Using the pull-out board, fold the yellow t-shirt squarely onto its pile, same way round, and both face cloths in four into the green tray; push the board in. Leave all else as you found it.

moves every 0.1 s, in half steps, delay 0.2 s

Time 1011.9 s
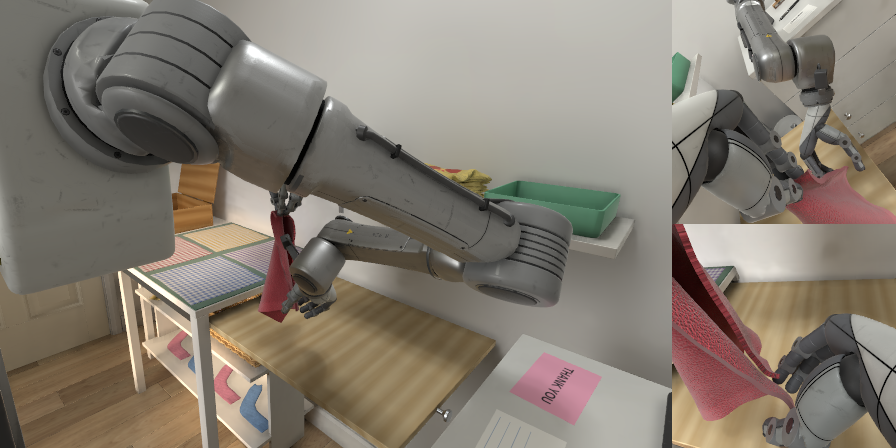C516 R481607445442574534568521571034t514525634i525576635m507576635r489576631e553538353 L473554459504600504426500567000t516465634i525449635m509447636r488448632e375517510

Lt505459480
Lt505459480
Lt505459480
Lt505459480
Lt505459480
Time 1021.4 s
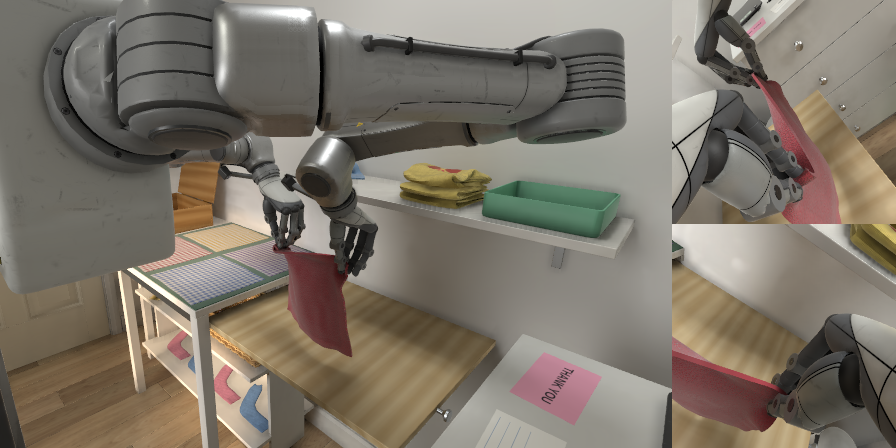C516 R508574427490599505567503574000t517544634i526555636m509554636r489551632e562493358 L473574460504600504426500567000t516464634i525449635m509446636r488448632e372529506

Rt505540478 Lt505459480
Rt505540478 Lt505459480
Rt505540478 Lt505459480
Rt505540478 Lt505459480
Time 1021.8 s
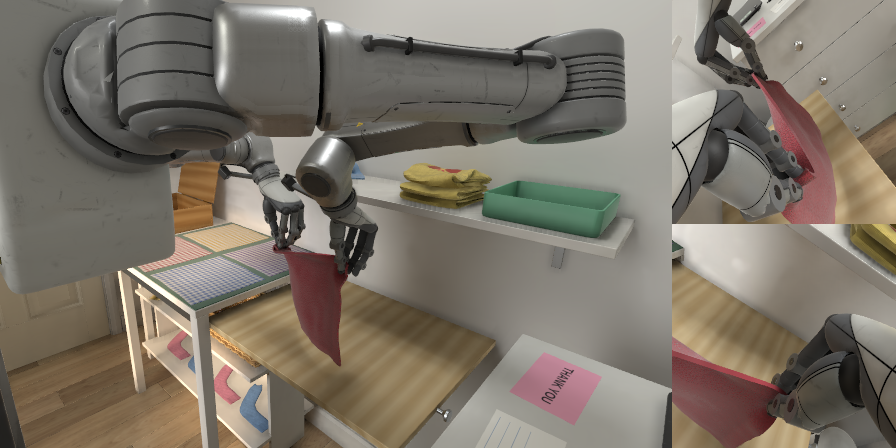C516 R508574427490599505567503574000t517544634i526555636m509554636r489551632e562493358 L473574460504600504426500567000t516464634i525449635m509446636r488448632e372529506

Rt505540478 Lt505459480
Rt505540478 Lt505459480
Rt505540478 Lt505459480
Rt505540478 Lt505459480
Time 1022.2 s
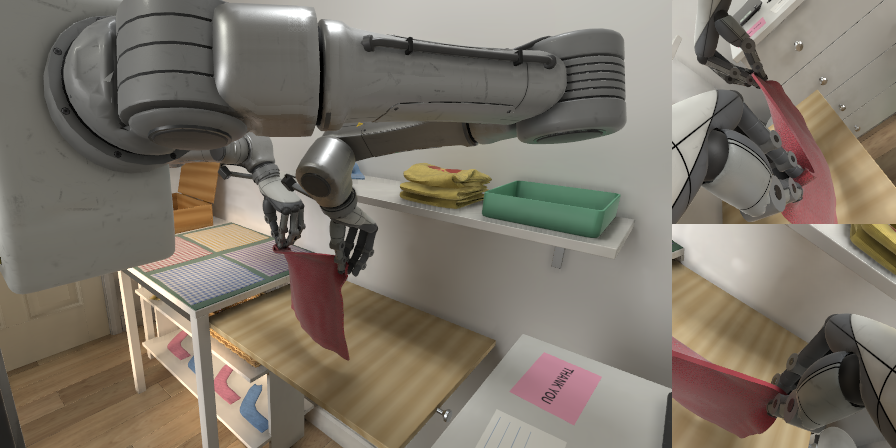C516 R508574427490599505567503574000t517544634i526555636m509554636r489551632e562493358 L473574460504600504426500567000t516464634i525449635m509446636r488448632e372529506

Rt505540478 Lt505459480
Rt505540478 Lt505459480
Rt505540478 Lt505459480
Rt505540478 Lt505459480
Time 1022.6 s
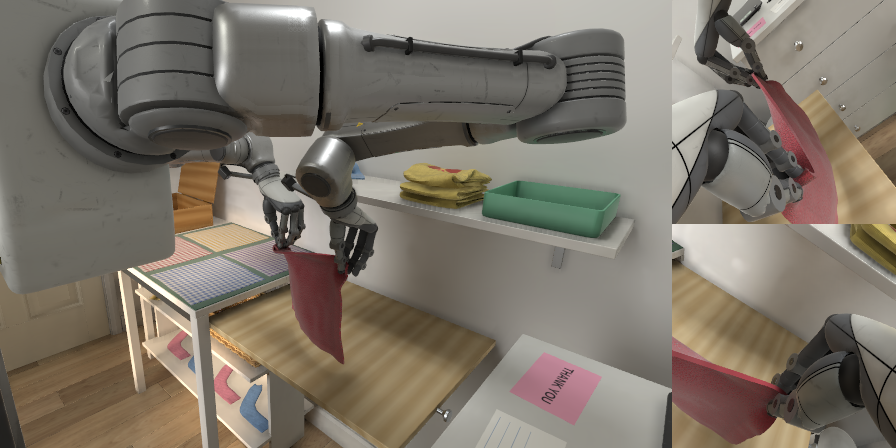C516 R508574427490599505567503574000t517544634i526555636m509554636r489551632e562493358 L473574460504600504426500567000t516464634i525449635m509446636r488448632e372529506

Rt505540478 Lt505459480
Rt505540478 Lt505459480
Rt505540478 Lt505459480
Rt505540478 Lt505459480
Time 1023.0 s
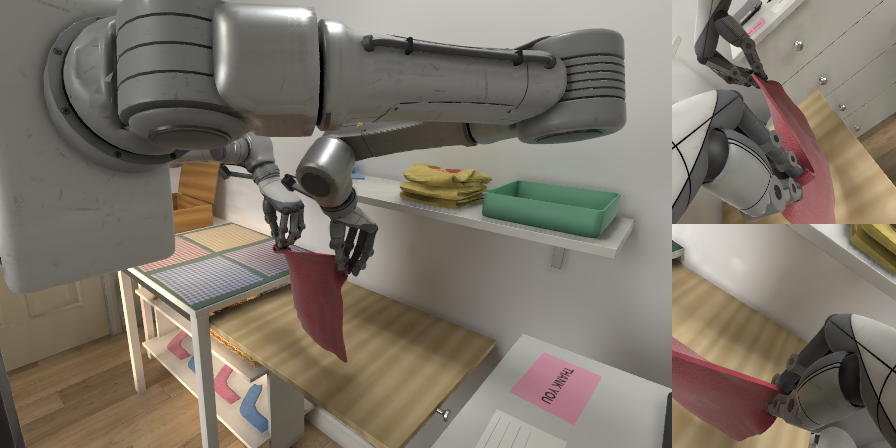C516 R508574427490599505567503574000t517544634i526555636m509554636r489551632e562493358 L473574460504600504426500567000t516464634i525449635m509446636r488448632e372529506

Rt505540478 Lt505459480
Rt505540478 Lt505459480
Rt505540478 Lt505459480
Rt505540478 Lt505459480
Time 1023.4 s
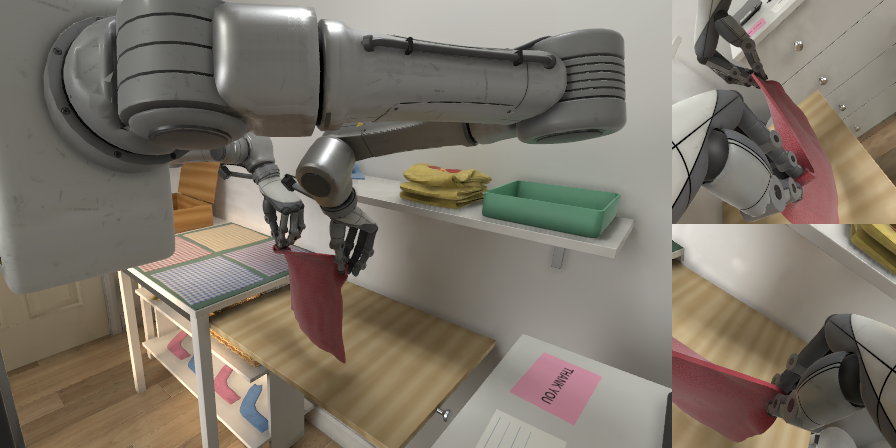C516 R508574427490599505567503574000t517544634i526555636m509554636r489551632e562493358 L473574460504600504426500567000t516464634i525449635m509446636r488448632e372529506

Rt505540478 Lt505460480
Rt505540478 Lt505460480
Rt505540478 Lt505459480
Rt505540478 Lt505459480
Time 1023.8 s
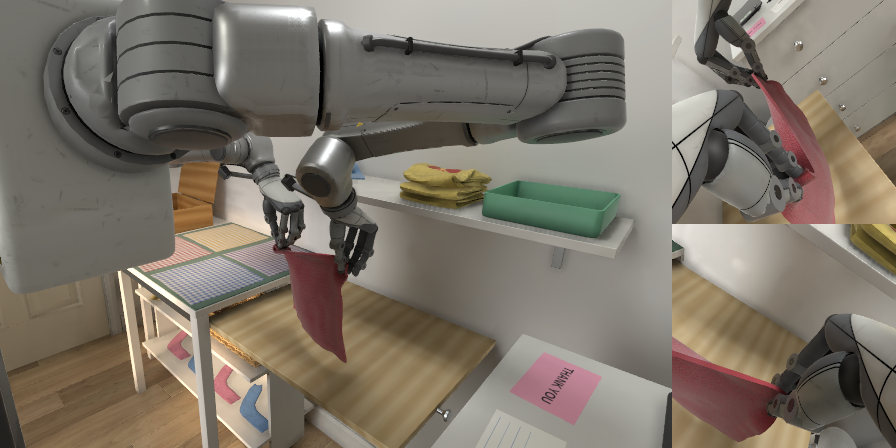C516 R508574427490599505567503574000t517544634i526555636m509554636r489551632e562493358 L473574460504600504426500567000t516464634i525449635m509446636r488448632e372529506

Rt505540478 Lt505459480
Rt505540478 Lt505459480
Rt505540478 Lt505459480
R499500498t505540478 L498500499500496500500t505459480
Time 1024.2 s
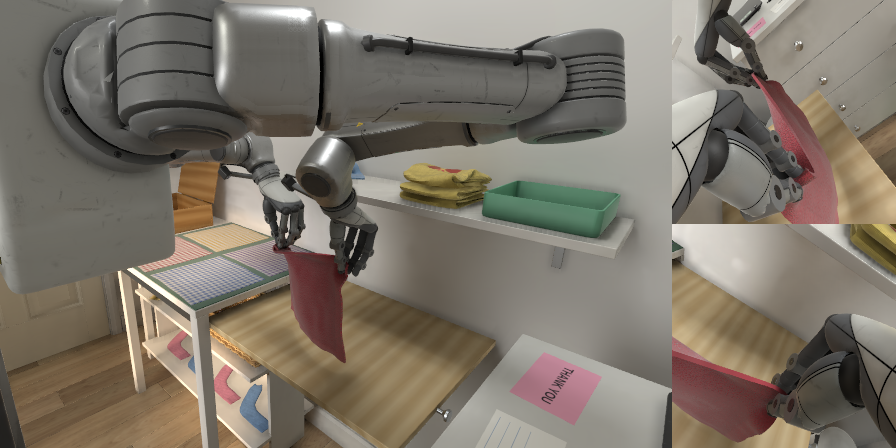C516 R508574427490599505567503574000t517544634i526555636m509554636r489551632e562493358 L473574460504600504426500567000t516464634i525449635m509446636r488448632e372529506

R495506495t505540478 L495506495499486502500t505459480
R492512492498500499500t505540478 L492512492498476501500t505460480
R490516491496500501500t505540478 L488514489498470501500t505460480
R492516492t505540478 L488514489498468501500t505460480
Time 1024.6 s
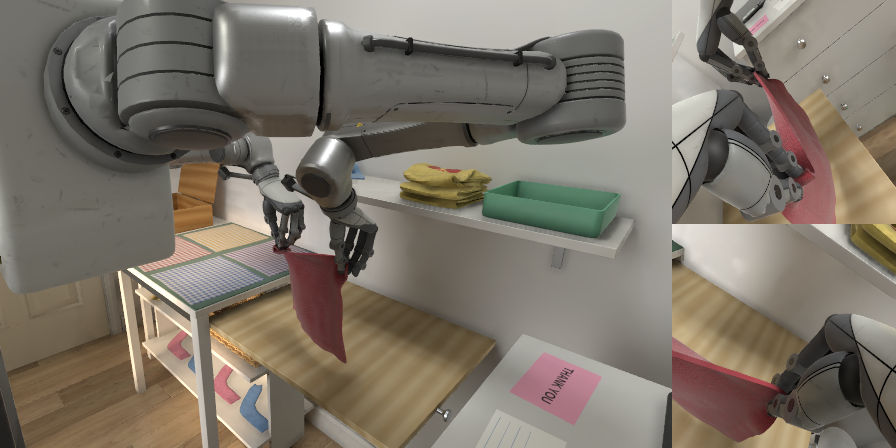C516 R507574426490599505567503574000t517544634i526555636m509554636r489551632e562494358 L473575460503600504423500564000t516464634i525449635m509446636r488448632e371530505

R492516492496500499500t505540478 L488516489498468501500t505460480
R492516490t505540478 L491516487498468501500t505460480
R494518492498500499500t505540478 L492518490498468501500t505460480
R495518495498500499500t505540478 L496518493500470500500t505460480
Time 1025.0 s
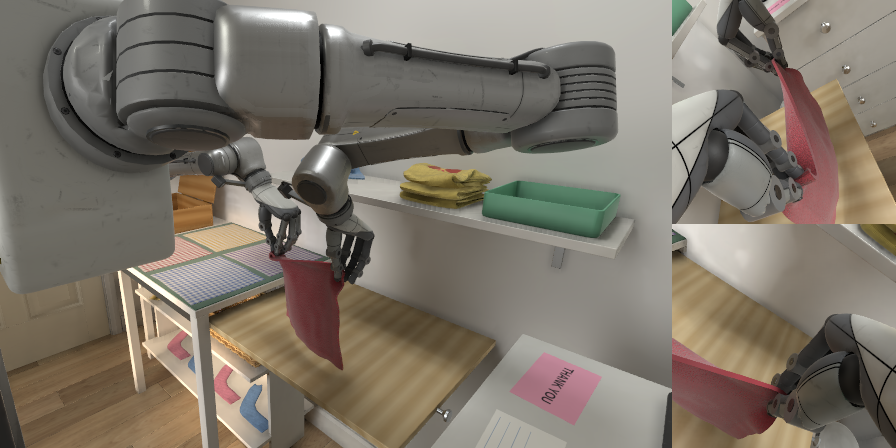C516 R506578425490600502567505574000t517544634i526555636m509554636r489551632e562496360 L471578458502600502411501546000t516464634i525449635m509446636r488448632e367537502

R498520499t505540478 L499522498502474499500t505460480
R501524502t505540478 L502524501503476497500t505460480
R507526506499500498500t505540478 L505526503503476495500t505460480
R508528508t505540478 L507528506503478495500t505460480
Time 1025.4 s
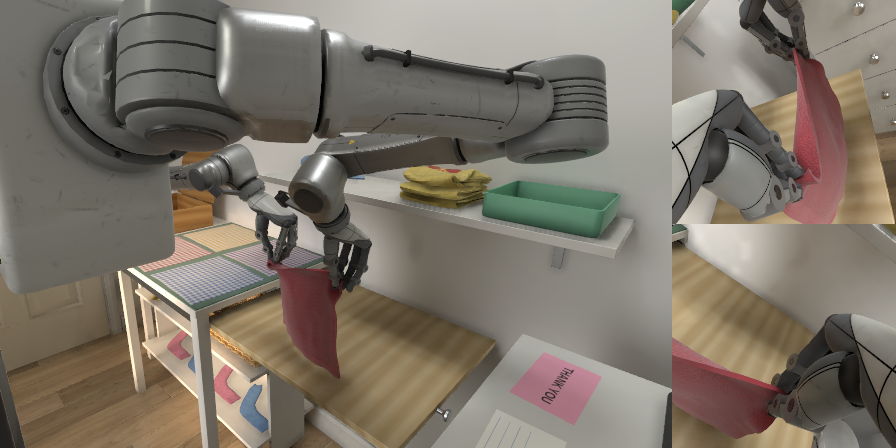C516 R505582424491600500567506574000t517544634i526555636m509554636r489551632e561500361 L470582457501600501403501526000t516464634i525449635m509446637r488448632e365546496

R510528511501500498500t505540478 L508528508505480495500t505460480
R512528511501500496500t505540478 L512528511505482495500t505460480
R517526515501500496500t505540478 L517528515506486493500t505460480
R522526520503500497500t505540478 L522528520506490493500t505460480
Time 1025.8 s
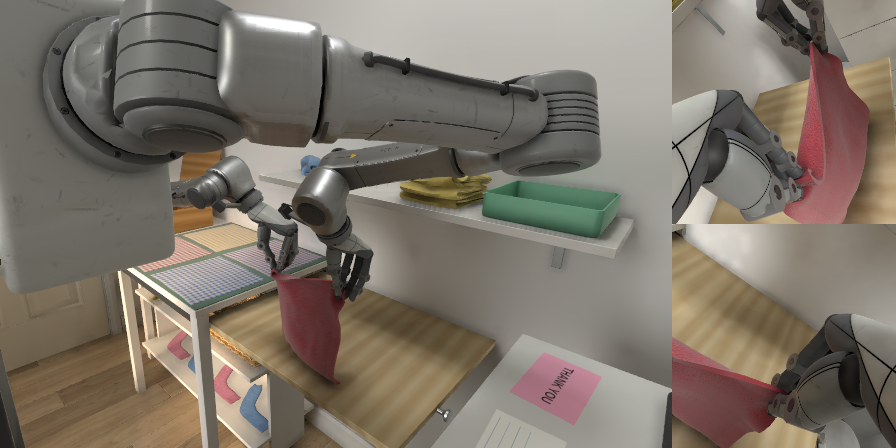C516 R507588426492600500567506574000t517544634i526555636m509554636r489551632e561503362 L471588459504600504401504510000t516464634i525449635m509446637r488448632e363555490

R525528525503500495500t505540478 L525528525506494493500t505460480
R526528527503500495500t505540478 L526526527506496493500t505460480
R526526527503500495500t505540478 L526528527508498494500t505460480
R526526527503500495500t505540478 L526528525505498495500t505460480
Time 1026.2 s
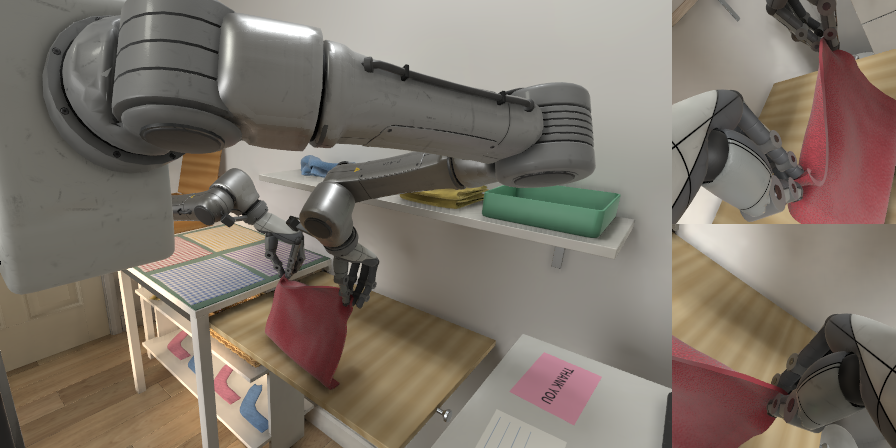C516 R511594431495600501567503574000t517544634i526555636m509554636r489551632e560507363 L476594463508599508400508503000t516464634i525449635m509446637r488448632e364561485

R526526525503500495500t505540478 L526526525506496493500t505460480
R528526526t505540478 L526526527506496493500t505460480
R526526527503500495500t505540478 L526526527508498494500t505460480
R528526528503500495500t505540478 L526526527508500494500t505460480
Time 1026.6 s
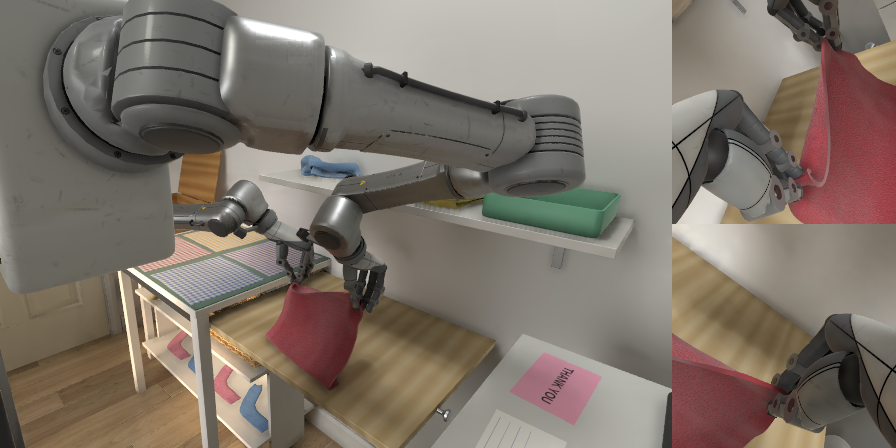C516 R517600437498600503567499574000t517544634i526555636m509554636r489551632e559510365 L482600470511599512401511501000t516464634i525449635m509446637r488448632e366563483

R528524528503500495500t505540478 L526524527508500494500t505460480
R528522528503502495500t505540478 L528524528508502494500t505460480
R527522530505500495500t505540478 L529522530508504494500t505460480
R529522530506500493500t505540478 L529522530508506494500t505460480
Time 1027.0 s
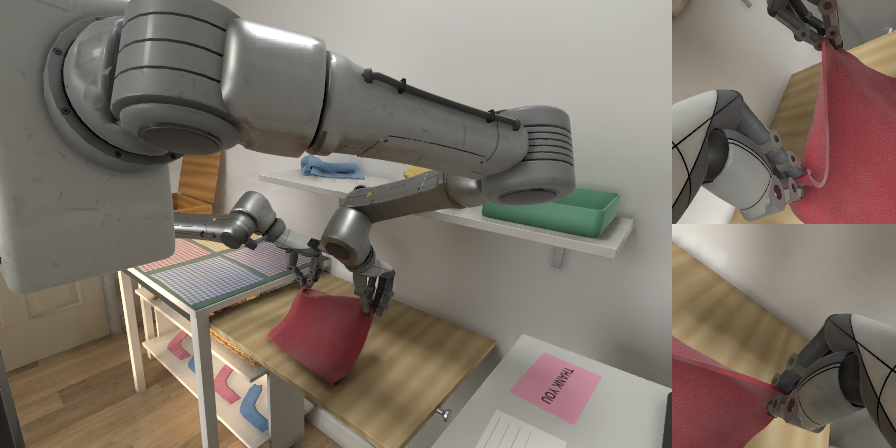C516 R523606443501600504567496574000t517544634i526555636m509554636r489551632e558513366 L488606476515597516401515501000t516464634i525449635m509446637r488448632e369566481

R529522530t505540478 L530522528508506494500t505460480
R530520528503500495500t505540478 L528520528508506494500t505460480
R528516526503500495500t505540478 L524518527508506494500t505460480
R523512523505500495500t505540478 L521512522510508494500t505460480
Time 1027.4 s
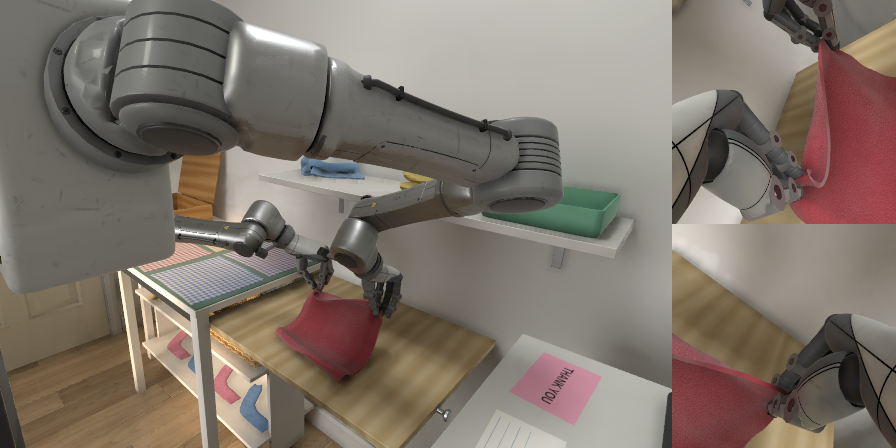C516 R530611450505600507567492574000t517544634i526555636m509554636r489551632e556516369 L495611483520596521402519506000t516464634i525449635m509446637r488448632e373566481

R514504516505500495500t505540478 L515504514509512496500t505460480
R508496508t505540478 L508496508509514498500t505460480
R503490503t505540478 L503490505508516500500t505460480
R502488501502500499500t505540478 L501488502508516502500t505460480
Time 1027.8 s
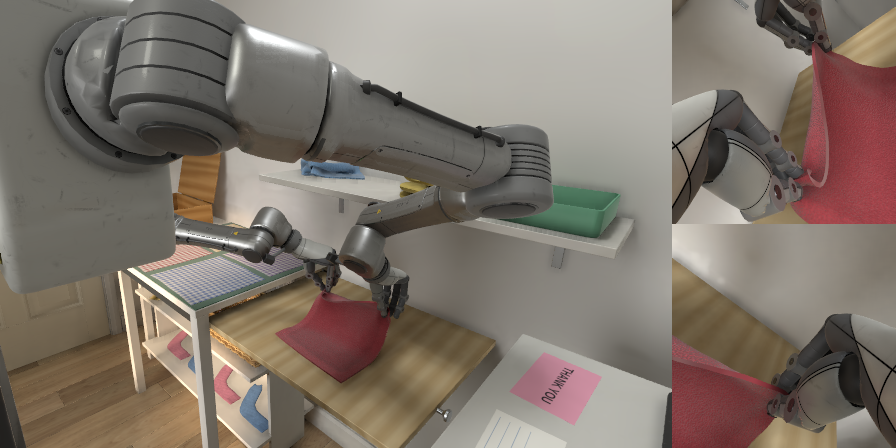C516 R535614455508599509567488574000t517544634i526555636m509554636r489551632e555518371 L499614488524594525403521513000t516464634i525449635m509446637r488448632e376566482

R500490500t505540478 Lt505460480
Rt505540478 Lt505460480
Rt505540478 Lt505460480
Rt505540478 Lt505460480
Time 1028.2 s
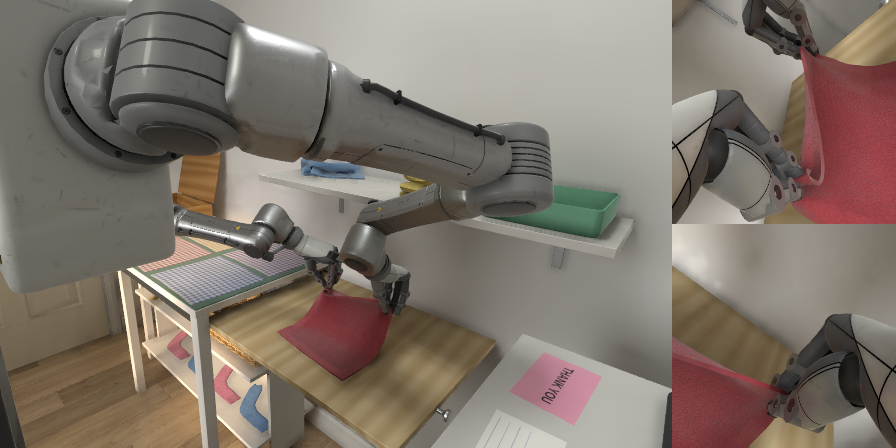C516 R536612456509599510566486573000t517544634i526555636m509554636r489551632e555517371 L500612489526593527405520524000t516464634i525449635m509446637r488448632e377561487

Rt505540478 Lt505460480
Rt505540478 L499498498t505460480
Rt505540478 Lt505460480
R499500496t505540478 L499500498500502500500t505460480
R492508492498502501500t505540478 L494508492500510506500t505460480
R483518485495504503500t505540478 L490518489499518510500t505460480
R478524482495506503500t505540478 L488524489496522514500t505460480
R478524480497506505500t505540478 L486526490496522514500t505460480
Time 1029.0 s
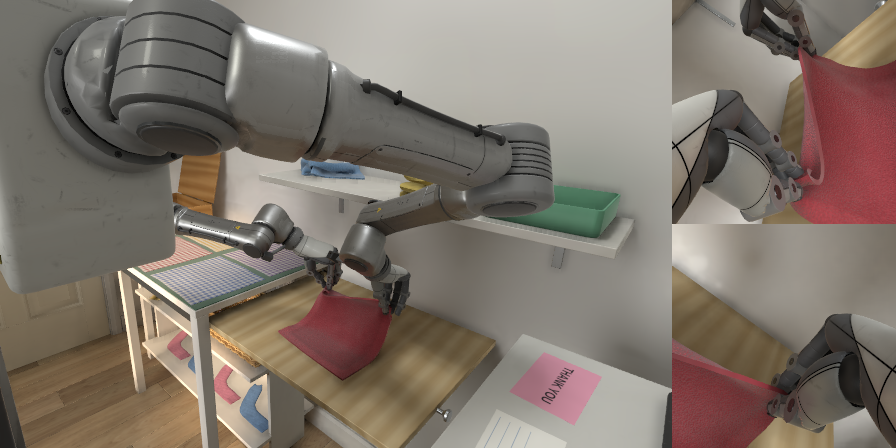C516 R535613455509599510567487573000t517544634i526555636m509554636r489551632e555518371 L500613488525593527405518526000t516464634i525449635m509446637r488448632e377560488

R478522480497504505500t505540478 L485522486495522513500t505460480
R478520480495504503500t505540478 L483522485495520513500t505460480
R476520479495504503500t505540478 L484520483495520513500t505460480
R476520479497502503500t505540478 L482520483495520513500t505460480
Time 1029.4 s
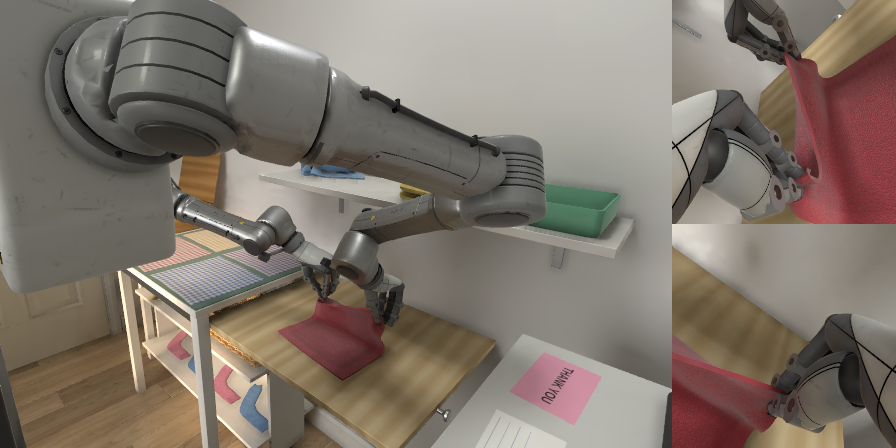C516 R531618452506600507570491571000t517544634i526555636m509554636r489551632e554521371 L497619486521596521409511540000t516464634i525449635m509446637r488448632e380551495

R478520480497502503500t505540478 L482518483495518511500t505460480
R478520480497504503500t505540478 L482518481495518511500t505460480
R476520479497504503500t505540478 L478518480495516511500t505460480
R478520480t505540478 L478516480494516509500t505460480
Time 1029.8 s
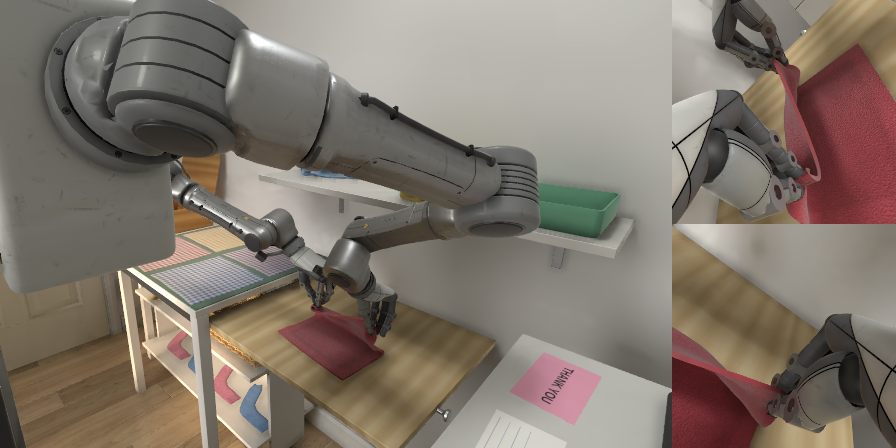C516 R526622448504600504571495570000t517544634i526555636m509554636r489551632e553525371 L493624482515598515415505552000t516464634i525449635m509446637r488448632e385542501

R480520482498502501500t505540478 L477516477494516509500t505460480
R480520482t505540478 L477516477496516507500t505460480
R480520480498504501500t505540478 L477516477496514507500t505460480
R480520480t505540478 L477516476494514509500t505460480e535470509
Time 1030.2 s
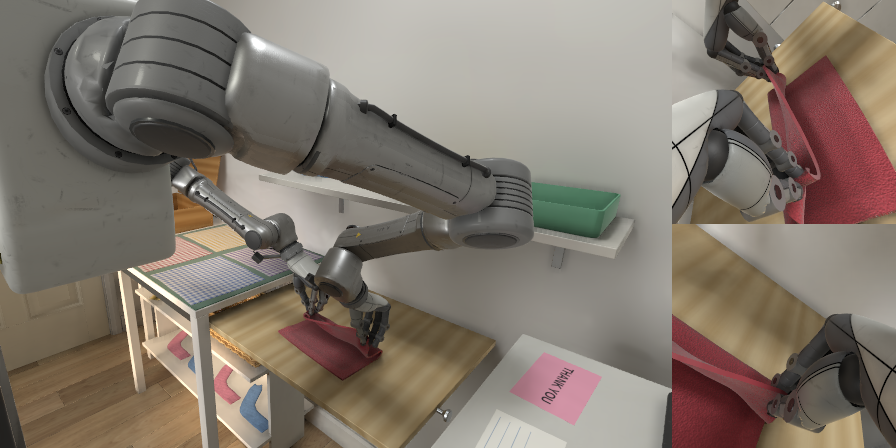C516 R522627444502600502573497568000t517544634i526555636m509554636r489551632e551529371 L489628478510599510421502562000t516464634i525449635m509446637r488448632e390535504

R480518482499502502500t505540478 L477516476494514509500t505460480e539470508
R482518483499502502500t505540478 L479514478496514507500t505460480e534478505
R488512489t505540478 L486508484t505460480e522490502
Rt505540478 L494502490499504502500t505460480e516496500
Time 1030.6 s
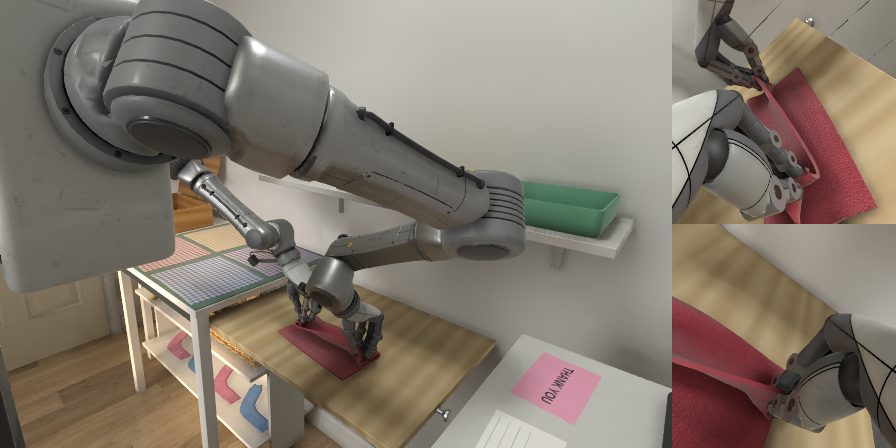C516 R517631441501600501574499567000t517544634i526555636m509554636r489551632e550533371 L484632474506600506428500569000t516464634i525449635m509446637r488448632e395530505

R499498498t505540478 Lt505460480e508498500
Rt505540478 L499496498499500502500t505460480
Rt505540478 Lt505460480
Rt505540478 Lt505460480
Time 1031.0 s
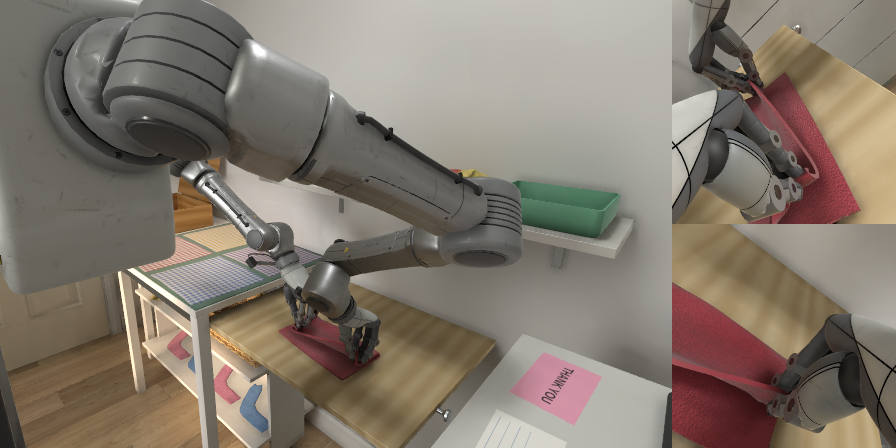C516 R516633439501600501575499567000t517544634i526555636m509554636r489551632e549535370 L482633472505600505431500572000t516464634i525449635m509446637r488448632e397529506

Rt505540478 L499500496t505460480
R497502497499500502500t505540478 L498504493498502501500t505460480
R495506495t505540478 L496506493t505460480
R494508492498500501500t505540478 L494508492497502503500t505460480
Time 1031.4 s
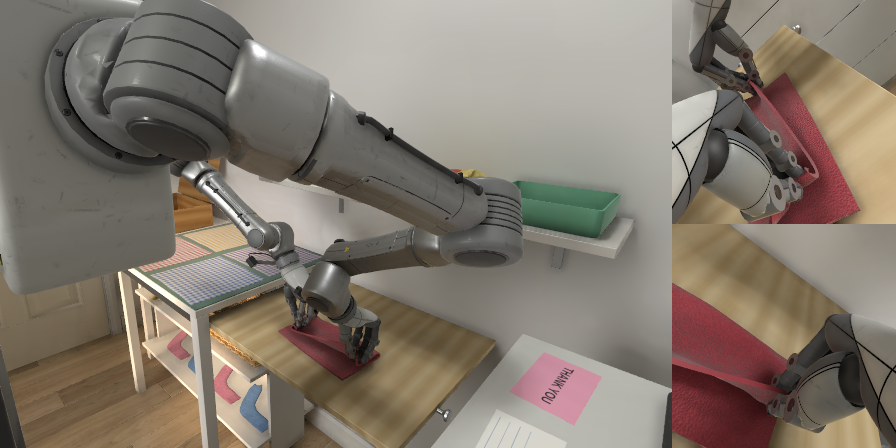C516 R516633439500600501575499567000t517544634i526555636m509554636r489551632e549534370 L482633472504600504431500572000t516464634i525449635m509446637r488448632e397529506

R492506492498500501500t505540479 L494508492497502503500t505461482
R493502494t503528486i496486493m497494495r500506500 L495504495t503471488i496512494m497507495r500495500
R495500495t500504496i499505500m499508499r500511500 L495500497t500492497i500493500m498491499r500485501
R497498495t498486500i499516500m499517500r500524502 L492498498t499507500i502481501m499482499r500481500
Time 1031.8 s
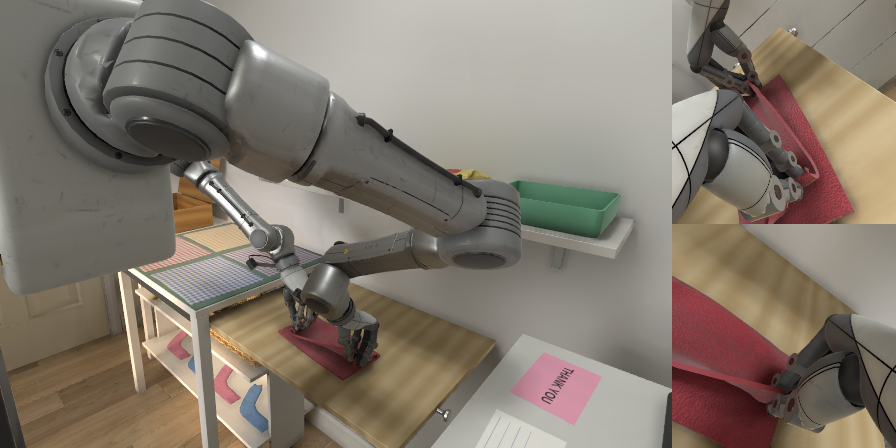C516 R515635438499600499574501567000t517544634i526555636m509554636r489551632e549535370 L481635471502600502432500573000t516464634i525449635m509446637r488448632e399529506

R495498495t497482501i499518500m499517500r500517500 Lt498511500i504481501m499485499r500487500
R495498495t497483501i499515499m499512500 L492498498t498512502i502484500m499488500r500491499
R494498492499500502500t499493500i499505499m500504500 L492498500t499505500i500494499m499495500
R492498492t500499500 L489498501t500501500m500498500
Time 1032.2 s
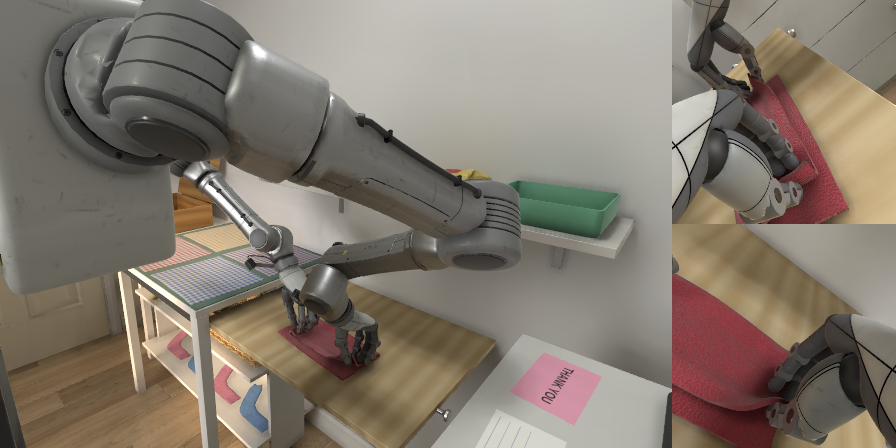C516 R514635438499600499574501567020t516534634i525569636m507570635r489573633e548536370 L480635471502600502432500573021t516468633i525432636m507431635r488430632e398529506

R492498492498500501500i500498500 L489498501i500501500
R492498492 L490498499
R492498492 L490498499
R492498492499500502500 L490498499
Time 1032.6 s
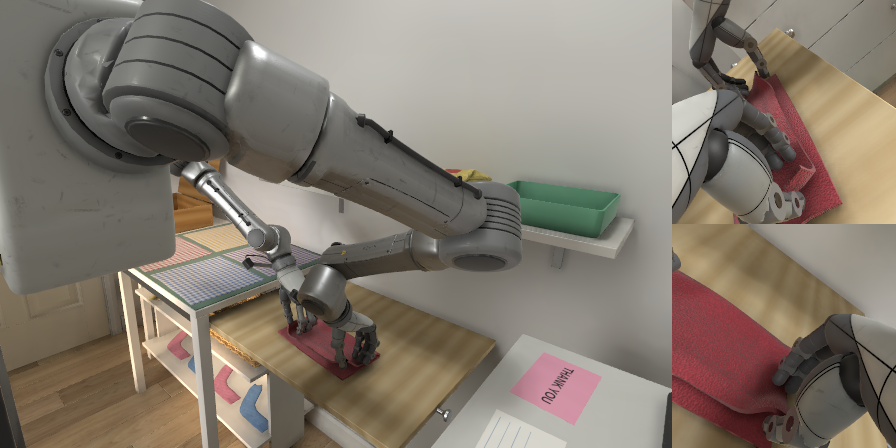C516 R513635436498600498574503567031t515527634i525574635m507574635r489574631e549536370 L479635472502600502432500573031t515473634i525426635m507426635r488426631e397529506

R492498492 L487498501
R492498492499500502500 L487496501
R490498489498500501500 L487496503
R490498489 L487496503
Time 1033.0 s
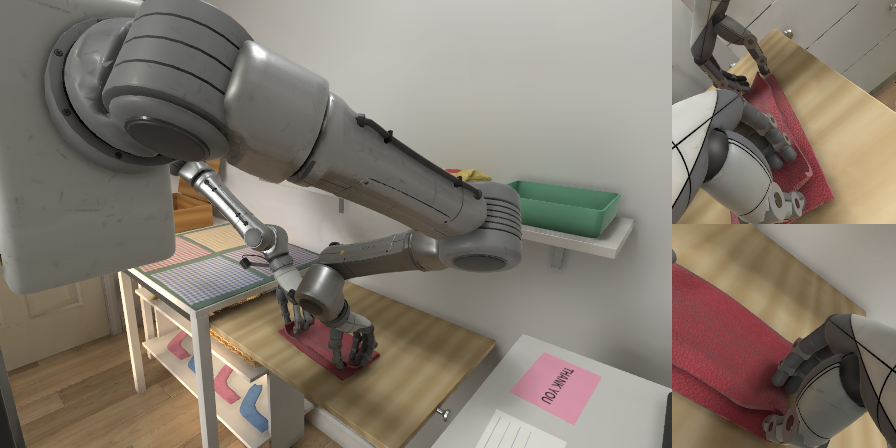C516 R511634435497600498574504567030t515527634i525573635m507574635r489574631e549536370 L477635472502600502432500573031t515473634i525426635m507426635r488426631e395528506

R488496489499500502500 L484496504
R487496486499500502500 L483496504
R489496487 L483494504
R491492485 L484492504
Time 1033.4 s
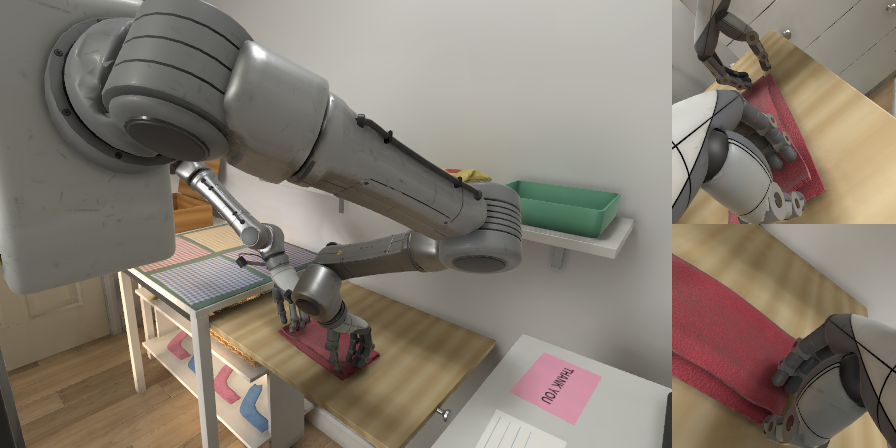C516 R509634433496600497574505567030t515527634i525573635m507574635r489574631e549536369 L474635473502600502432500573031t515473634i525426635m507426635r488426631e393527507

R493488486498500501500 L486488505
R500480485 L491482504
R506474485 L497476503
R512468485 L501470504
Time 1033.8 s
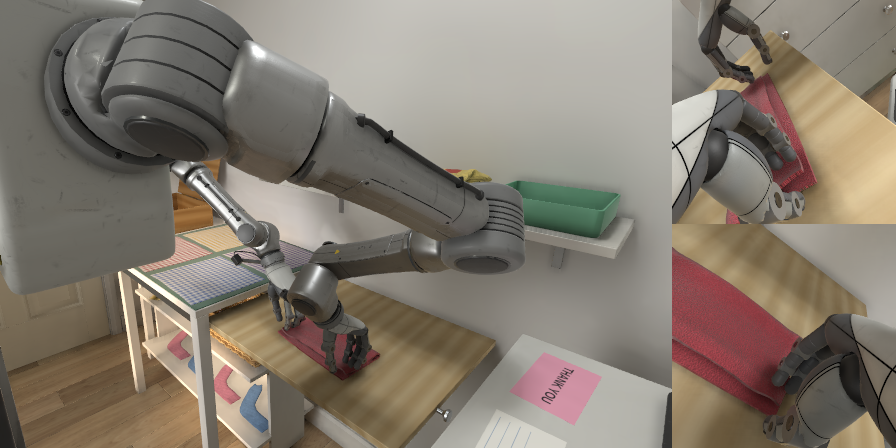C516 R507633431495600496574506567030t515527634i525573635m507574635r489574631e549536369 L471633475502600501432500573031t515473634i525426635m507426635r488426631e390526508

R518466486 L503468505
R518462486 L503466505
R516464486 L503468503
R511478490 L502478501
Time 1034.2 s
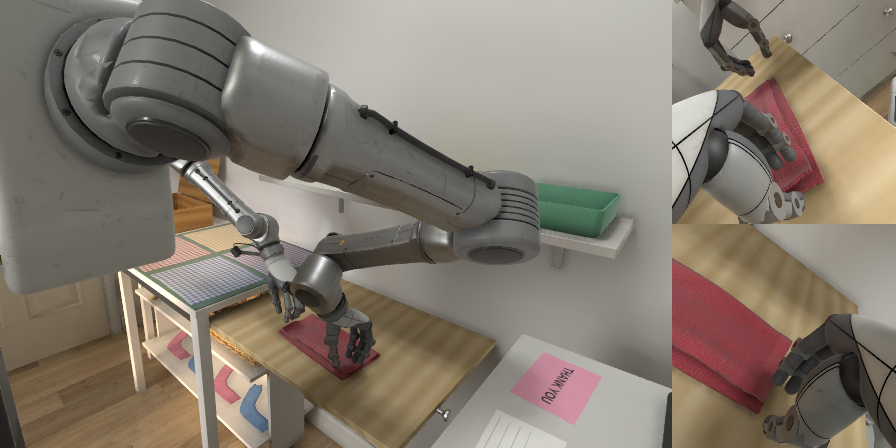C516 R510627428495600495574507567030t515527634i525573635m507574635r489574631e552531366 L471628477502600502432500573031t515473634i525426635m507426635r488426631e388522509

R503492495
hold
hold
R520496485502504499500 L516510502501502496500t500499500i500501500m500501500r500501500e519510497
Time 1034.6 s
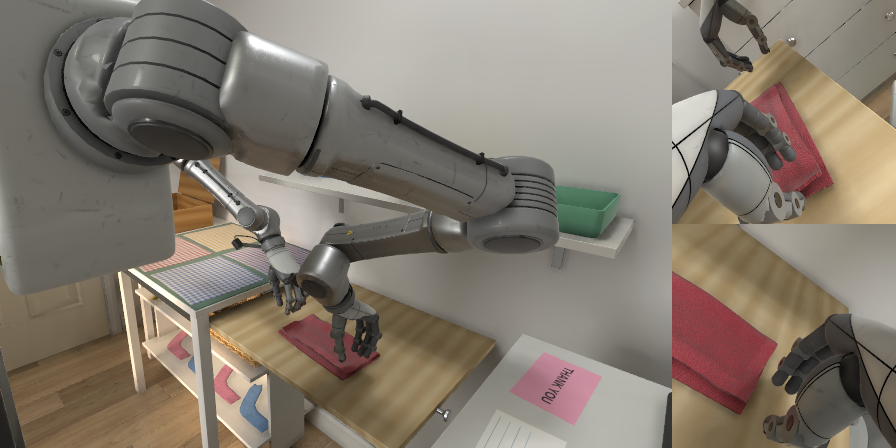C516 R512622426495600495574507567030t515527634i525573635m507574635r489574631e555527364 L471624477502600502432500573030t515473634i525426635m507426635r488426631e387519510

R543494470503510497500 L531522508501502490500t500496500i500502500e525522492
R556494461503512497500 L535528509501502488500t500499500i500501500
R555494463503510497500 L531528508501500490500t500495499i499503500m500502500
R553494462503510497500 L523526506500500492500t500501500i500499500m500501500
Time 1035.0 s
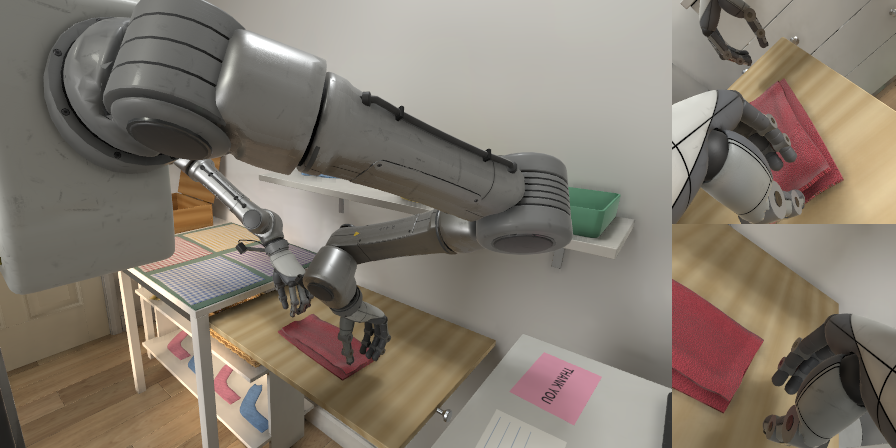C516 R518622423496600497577505563030t515527634i525573635m507574635r489574631e556526360 L475627479506600501433503574027t515471634i525428635m507427635r488427631e390521509

R553494462501510496500 L515526506i500499500
R551494462501510496500 L510524503
R553494464503510497500 L506524500501500498500
R553494464503512497500 L504524499
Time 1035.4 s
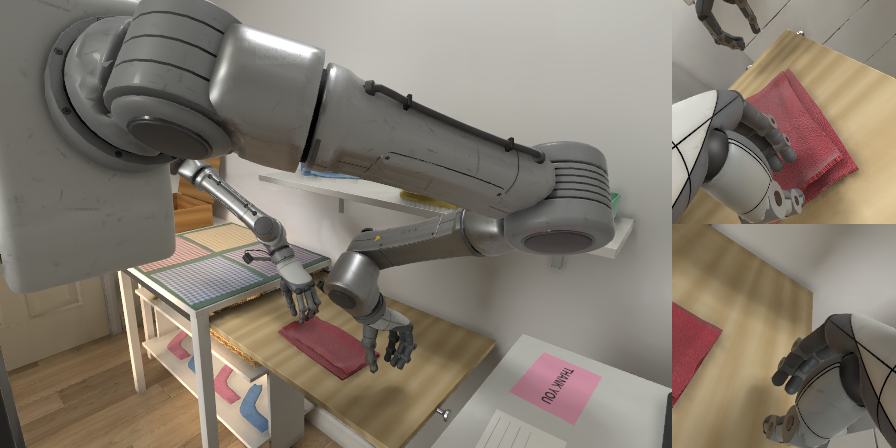C516 R529621415498600499582502558030t515527634i525573635m507574635r489574631e560522350 L480633480510599501433506574027t515471634i525427635m507428635r488427631e392528507

R550494465502510499500 L502524499
R531496477501506498500
L501504498
Lm500499501
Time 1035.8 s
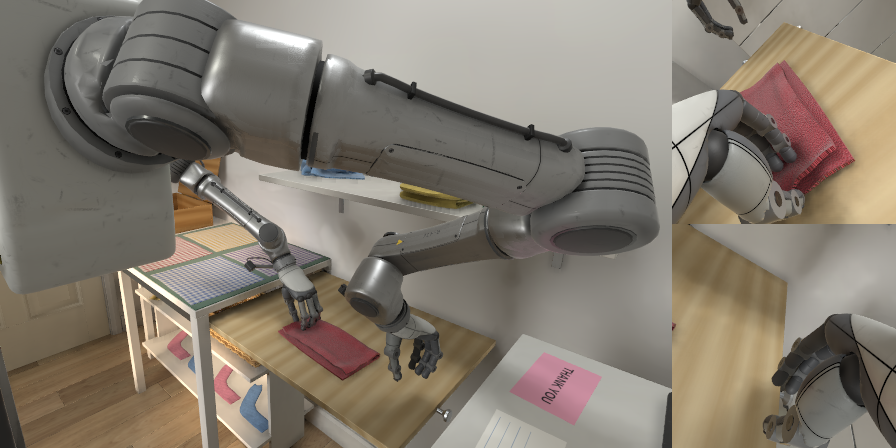C516 R540620408500600500586500552030t515527634i525573635m507574635r489574631e562518341 L481638480511599501433507574027t515471634i525428635m507428635r488427631e394533504

Lm500498501
Li500498501
hold
L496502501
L493504504i500498501m500498501
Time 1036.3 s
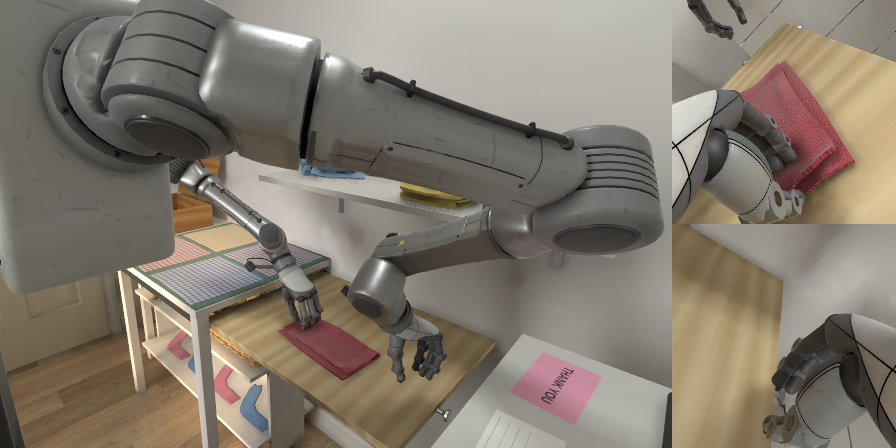C516 R540620408500600500586500551030t515527634i525573635m507574635r489574631e562517340 L482638480512599501433507574027t515471634i525428635m507428635r488427631e394534504

L493506504i500498501
L495510503
L496512501t500498501i500505500m500504500r500503500
L496512501t501496500i500507499m500506499r500504500
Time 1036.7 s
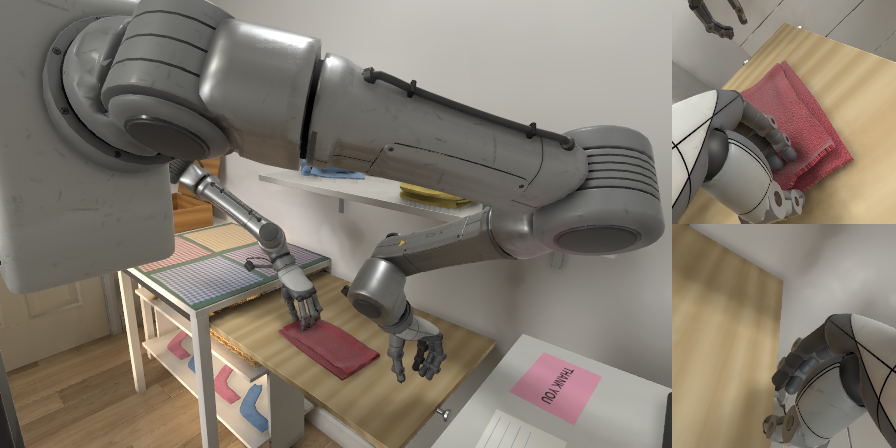C516 R540620408500600500586500551030t515527634i525573635m507574635r489574631e562517340 L481638481512599501433507574029t515471634i525426636m507426636r488427631e393534504

Lt501495500i500503499m500506499r500504500
Lt501495500m500506500r500504500
Lm500505500r500504500
Lt501496500i500499500m500506500r500504500
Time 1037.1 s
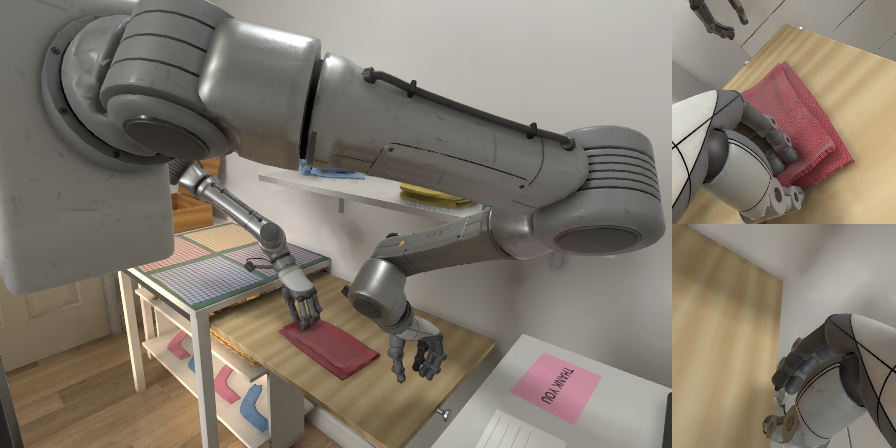C516 R540620408500600500586500551030t515527634i525573635m507574635r489574631e562517340 L481638481512599500433508574021t516467634i525428635m507431635r488431631e393534504

Lt501495500m500501499r500504500
Lt501495500r500504500
Lt501495500i500498501r500504500
Lt501494500m500501500r500504500
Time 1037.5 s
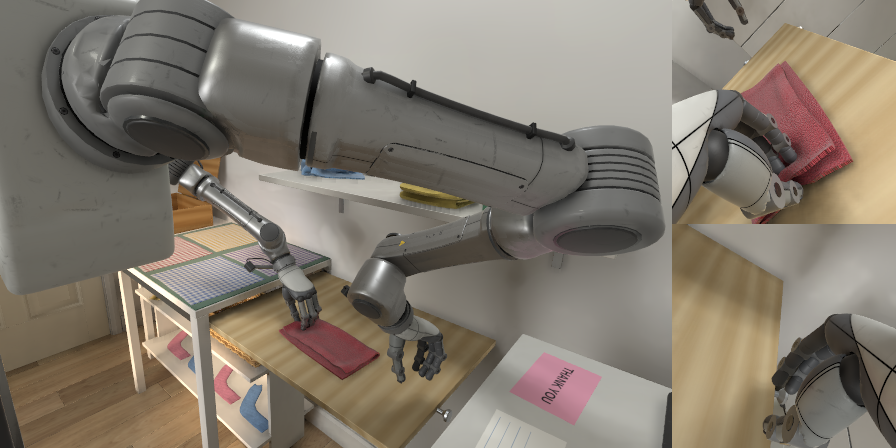C516 R540620408500600500586500551030t515527634i525573635m507574635r489574631e562517340 L481638481512599501433508574017t516463635i525428635m507432636r488436631e393534504

Lt501494500m500501500r500504500
Lt501493499r500505500
Lt501492499r500505500
Lt501492499m500501500r500505500
